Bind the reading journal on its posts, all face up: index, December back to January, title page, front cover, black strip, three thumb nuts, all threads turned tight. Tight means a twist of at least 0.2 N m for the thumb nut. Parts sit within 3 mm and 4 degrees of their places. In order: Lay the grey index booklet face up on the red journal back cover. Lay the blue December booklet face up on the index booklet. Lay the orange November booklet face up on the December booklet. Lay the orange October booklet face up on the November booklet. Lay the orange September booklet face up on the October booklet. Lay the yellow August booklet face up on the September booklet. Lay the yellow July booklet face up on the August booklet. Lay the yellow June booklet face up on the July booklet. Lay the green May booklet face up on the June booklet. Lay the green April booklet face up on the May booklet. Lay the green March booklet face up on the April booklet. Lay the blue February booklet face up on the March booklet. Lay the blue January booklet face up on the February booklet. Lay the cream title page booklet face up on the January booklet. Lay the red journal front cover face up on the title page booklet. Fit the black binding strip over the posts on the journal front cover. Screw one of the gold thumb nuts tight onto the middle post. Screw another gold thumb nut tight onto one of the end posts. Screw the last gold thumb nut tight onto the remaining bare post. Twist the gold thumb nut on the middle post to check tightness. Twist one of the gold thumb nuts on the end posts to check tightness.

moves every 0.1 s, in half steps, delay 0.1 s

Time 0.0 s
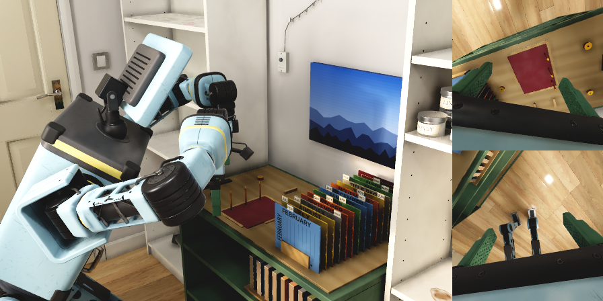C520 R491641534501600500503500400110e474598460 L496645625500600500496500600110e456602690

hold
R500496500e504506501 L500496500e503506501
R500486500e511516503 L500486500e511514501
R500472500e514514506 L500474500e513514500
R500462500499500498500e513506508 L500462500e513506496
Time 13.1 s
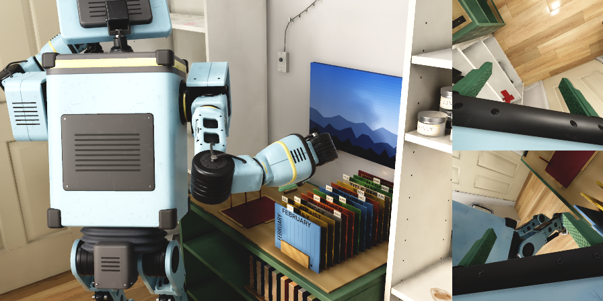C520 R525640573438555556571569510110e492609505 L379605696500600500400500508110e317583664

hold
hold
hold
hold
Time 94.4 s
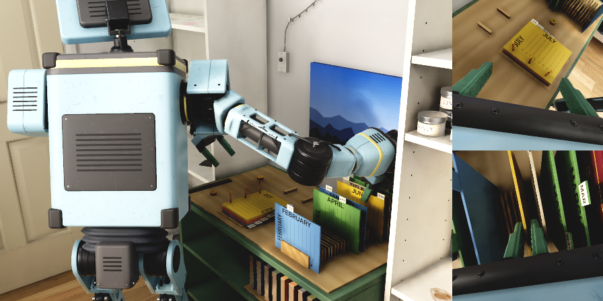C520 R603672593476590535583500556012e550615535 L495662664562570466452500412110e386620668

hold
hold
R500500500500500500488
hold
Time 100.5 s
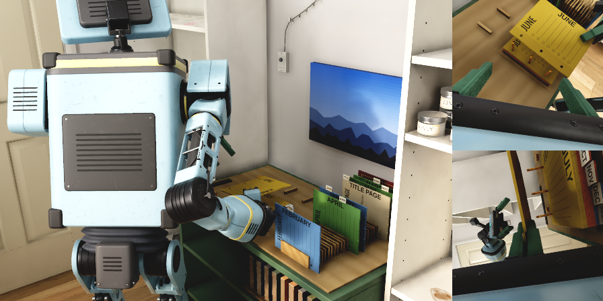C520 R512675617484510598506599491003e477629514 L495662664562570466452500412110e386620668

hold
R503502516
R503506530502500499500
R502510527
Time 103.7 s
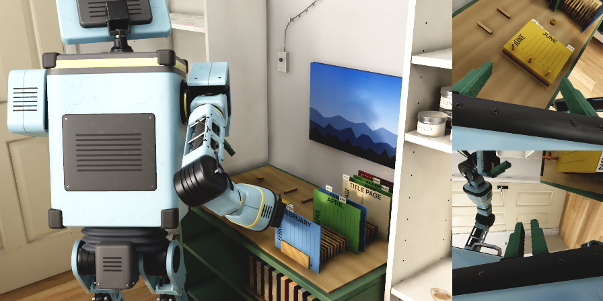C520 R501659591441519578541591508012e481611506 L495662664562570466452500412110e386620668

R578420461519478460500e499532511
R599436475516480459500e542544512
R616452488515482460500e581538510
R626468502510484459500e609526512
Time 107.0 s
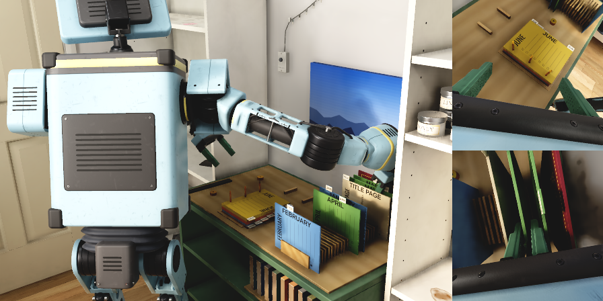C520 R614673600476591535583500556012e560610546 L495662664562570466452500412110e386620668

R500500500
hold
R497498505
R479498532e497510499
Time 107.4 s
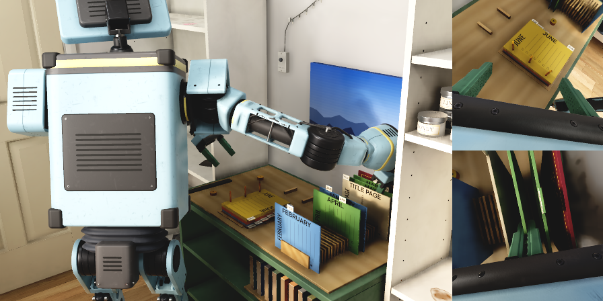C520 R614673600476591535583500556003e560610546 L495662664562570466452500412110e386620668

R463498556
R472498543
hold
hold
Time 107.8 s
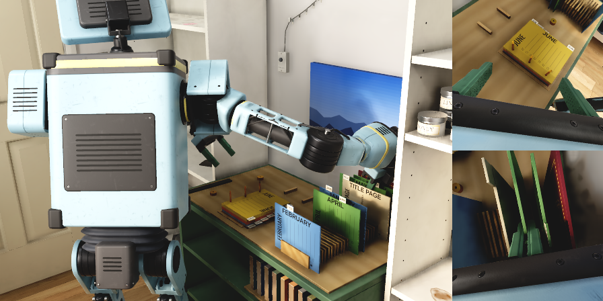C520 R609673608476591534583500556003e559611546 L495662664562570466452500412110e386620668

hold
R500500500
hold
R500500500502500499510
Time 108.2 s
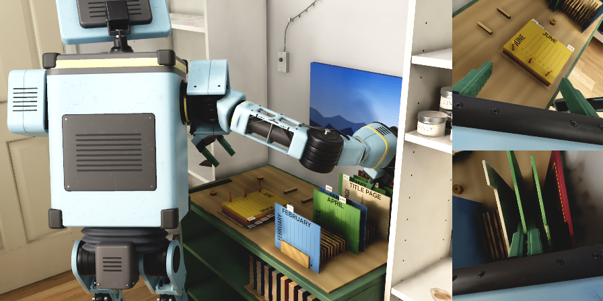C520 R609673608476591535583500556004e559611546 L495662664562570466452500412110e386620668

R500500500502500499509
R500500500500500500500
hold
R510500484
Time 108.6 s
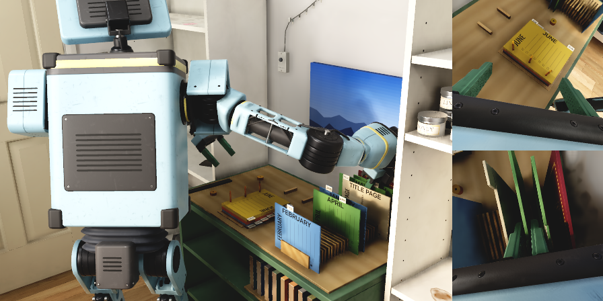C520 R609673608476591535583500556012e559611546 L495662664562570466452500412110e386620668

R528502457
R533502452
R522500470
R507500489500500500488
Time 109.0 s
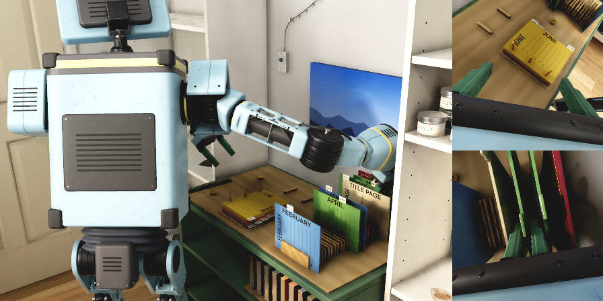C520 R614673600476590535583500556012e559610546 L495662664562570466452500412110e386620668

hold
hold
hold
R499486503
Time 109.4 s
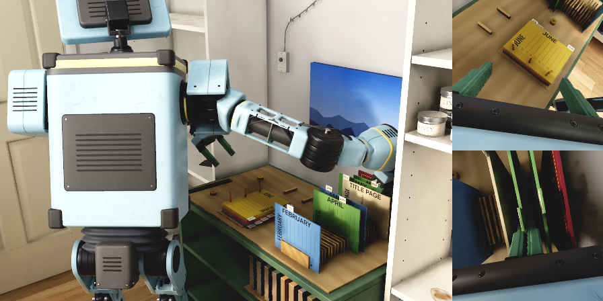C520 R614673600476590535583500556003e559610546 L495662664562570466452500412110e386620668

R497460505
R490428516503500503500
R479398534511500507500
R468384552519504515500
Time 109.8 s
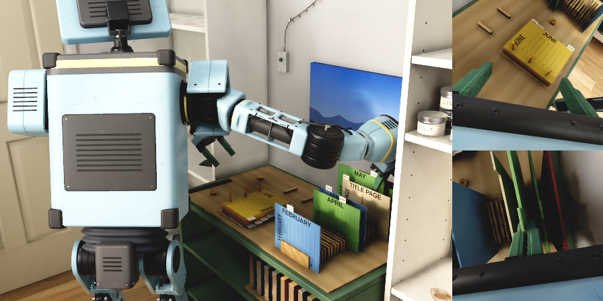C520 R612659604474589538583500556003e559606544 L495662664562570466452500412110e386620668

R458388566528510523500
R455406575532516530500
R452428580534518533500
R452450580530520537500
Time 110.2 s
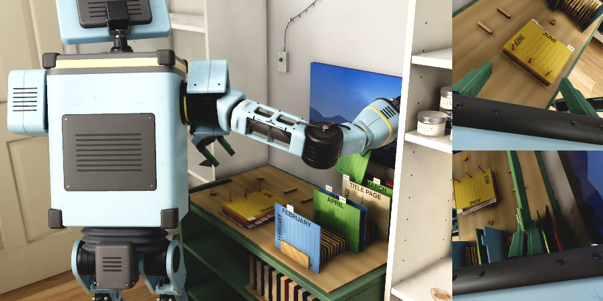C520 R602638619463572559588506548003e559608544 L495662664562570466452500412110e386620668

R451466576525520540500
R440480561520520542500
R421492542516522543500
R403500524513522546500
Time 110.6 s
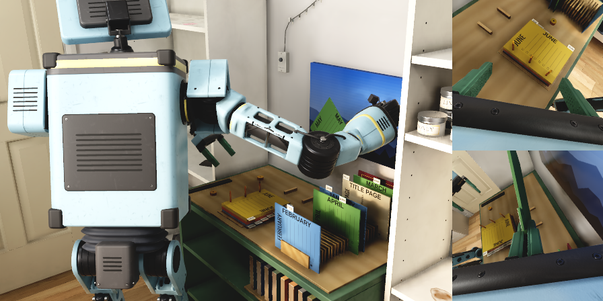C520 R586633633455546576589531534003e555616542 L495662664562570466452500412110e386620668

R392504511508522546500e432554450
R385508501504522545500
R376510493502522546500
R376514485499522544500
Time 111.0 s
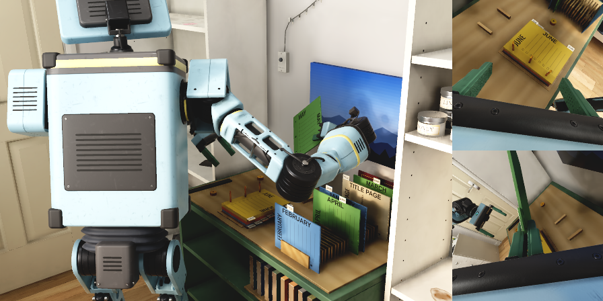C520 R561634633456529585578559521003e538626530 L495662664562570466452500412110e386620668

R373516477497522543500
R376520472496522541500e378510438
R378524467496524539500e365500444
R382532464493526538500e353490452
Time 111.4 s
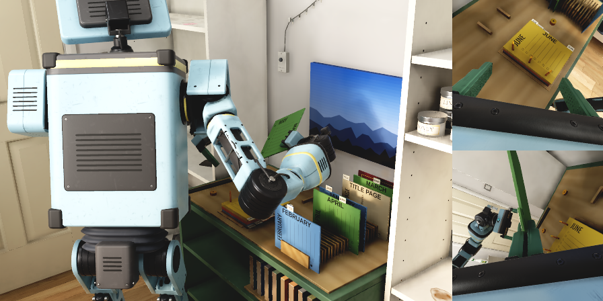C520 R537639628463520591561579507003e511628516 L495662664562570466452500412110e386620668

R388538464493526538500
R399552465496528539500
R409564466496528539500
R435586472496524539500e400478502
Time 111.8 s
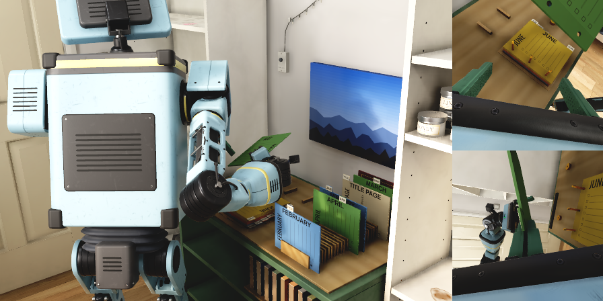C520 R513651620479515597532595492003e477623511 L495662664562570466452500412110e386620668

R469608481498520540500e472498505
R496614487501514535500e510526512
R510598491500506527500e514542519
R509564495501502516500e512536517
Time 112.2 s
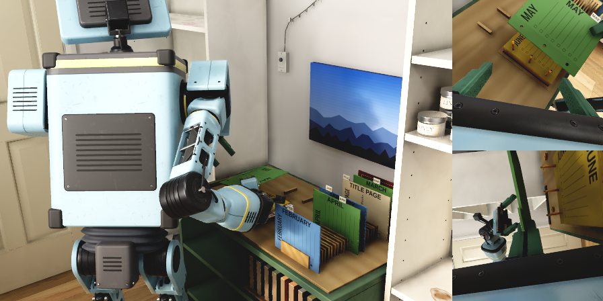C520 R512673617485510598507599491003e475627514 L495662664562570466452500412110e386620668

R504526499500500506500
hold
R500500500500500500500
R500500500
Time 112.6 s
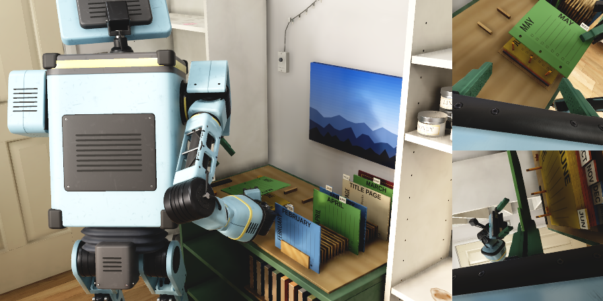C520 R512675617485510598506599491003e476629515 L495662664562570466452500412110e386620668

R501502508
R502504520
R503508524502498499500
R504512518
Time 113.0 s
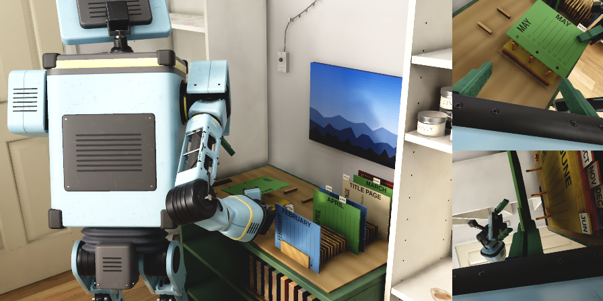C520 R513676621484509598506599492003e478631516 L495662664562570466452500412110e386620668

R501514508
R499514503
R500518500500500500500
R500522500
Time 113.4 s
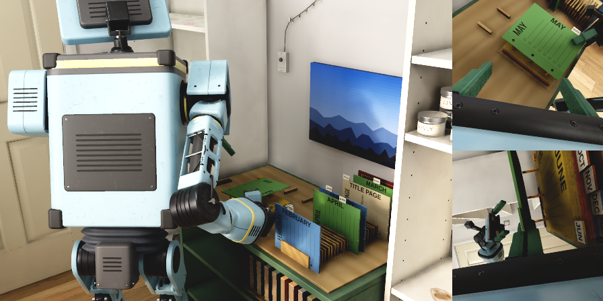C520 R513680622484509598506599492003e479634517 L495662664562570466452500412110e386620668

R500518500
hold
hold
hold
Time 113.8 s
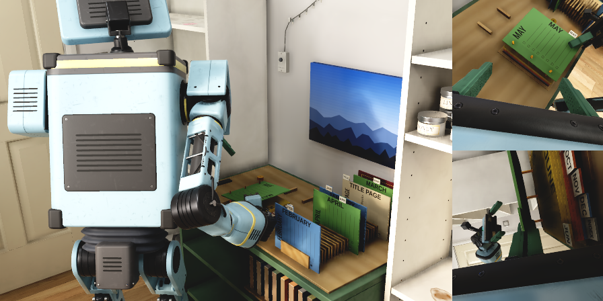C520 R513682622484509598506599491003e479635518 L495662664562570466452500412110e386620668

R500516500497500499500
R500530500494500495500e499510509
R500528500e494510508
R500518500497500497510
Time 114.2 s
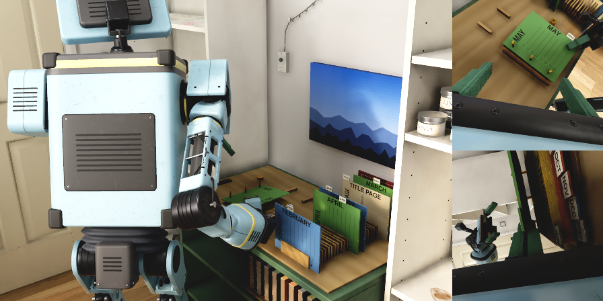C520 R513686622484512598508599489003e479637519 L495661664562570466452500412110e386619668

R500510500497500499509
hold
hold
R497500497498498501500
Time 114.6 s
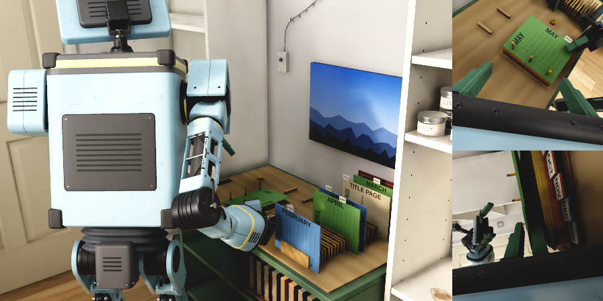C520 R513688622484513598508599488012e479637519 L495662664562570466452500412110e386620668

R477500488499486503500
R457500478499474504500
R448500468497468505500
R443498459497466503500e532476482
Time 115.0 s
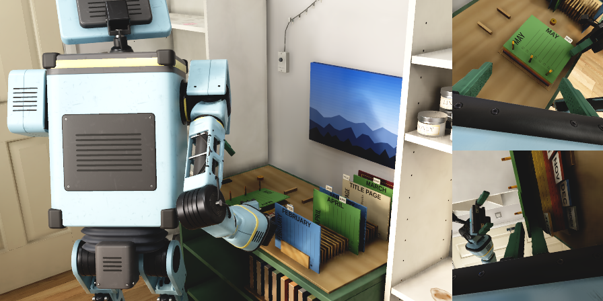C520 R504687616465514593508599488012e484634516 L495662664562570466452500412110e386620668

R438484442497466497500e512458473
R439466425497470490500e495436464
R460446414498470480500
R486432410500466473500
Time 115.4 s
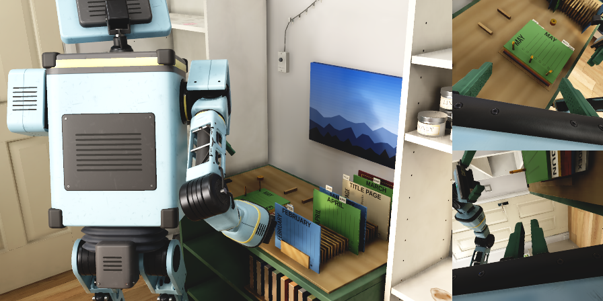C520 R493679600447521582522597489012e485620509 L495662664562570466452500412110e386620668

R514422418502464468500e505418471
R535420426501464464500e477450486
R554424439501468462500e466488500
R571430446502470461500e481516506
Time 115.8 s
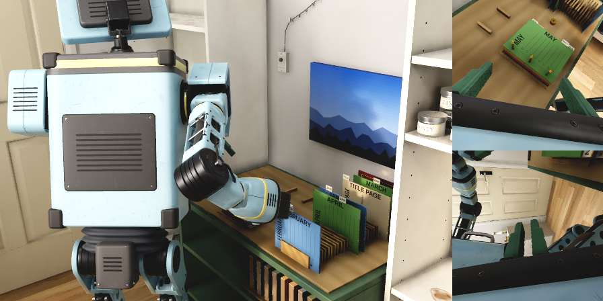C520 R500664586436535569546589497012e483608505 L495662664562570466452500412110e386620668

R587440458504470461500e510542512
R600444466504472459500e549530508
R610456478504474459500e580506500
R616466488503476457500e592492500
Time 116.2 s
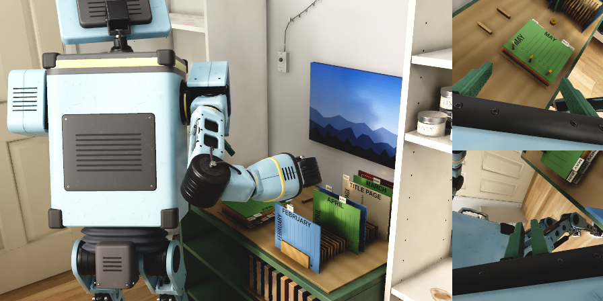C520 R521652577437554556570571511012e491612506 L495662664562570466452500412110e386620668

R617478499505478456500e592494506
R621488504504478455500e588498512
R620496508505478456500e584506520
R621502512507478456500
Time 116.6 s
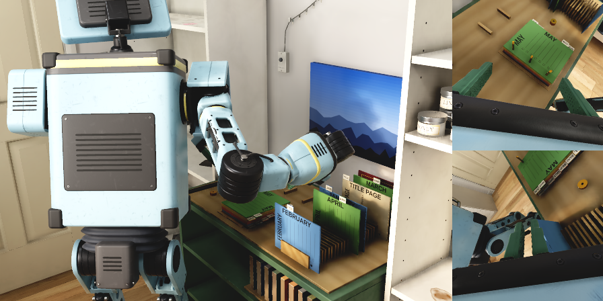C520 R546649577448571547586545526012e511611508 L495662664562570466452500412110e386620668

R617510513505478456500
R612516511503476455500
R602524505499474458500
R590528501498472461500
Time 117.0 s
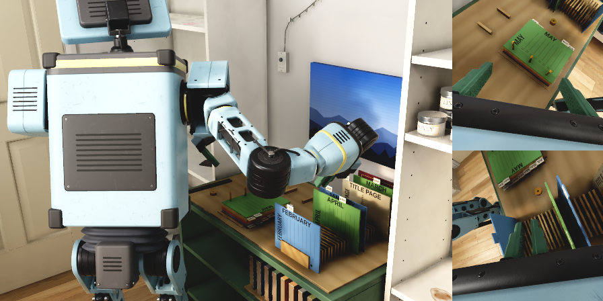C520 R573653579467586540588513546012e526611514 L495662664562570466452500412110e386620668

R574528495497474465500
R552524492498480473500
R527514493500490485500
R508506499
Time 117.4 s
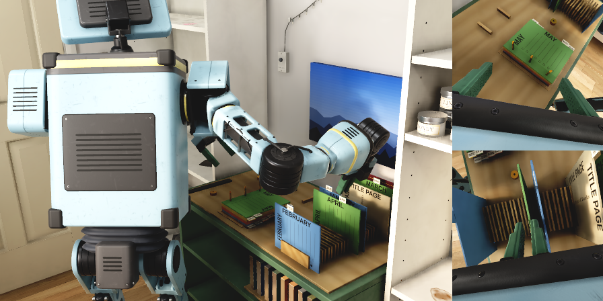C520 R582657578475590535583501556012e531611517 L495662664562570466452500412110e386620668

R502502499499500498500
hold
R500504500
R500520500
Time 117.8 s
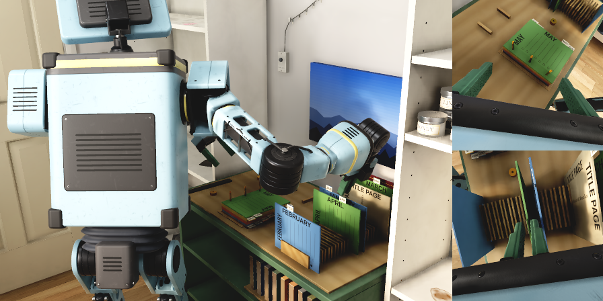C520 R582657578476591535583500556012e531611517 L495662664562570466452500412110e386620668

R500542500
R500560500e492530507
R500566500e492532509
R500554500e499522509
